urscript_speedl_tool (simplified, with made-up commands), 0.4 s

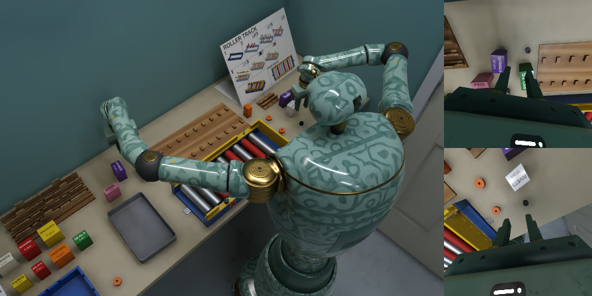R 347 1158 1134, 0 100 0, 90 0 43, 32. L -347 1158 901, 0 100 0, 90 0 43, 32. Base. Camera 2134, 1 79 62, 100 -1 0

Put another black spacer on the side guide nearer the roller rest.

right: speedl(in_tool([0.000, 0.000, 0.000, 0.00, 0.00, 0.00]), a=5)
right: rq_move(180)
left: speedl(in_tool([0.000, 0.000, 0.000, 0.00, 0.00, 0.00]), a=5)
left: rq_move(181)
set_base([0.020, -0.026, -0.077])
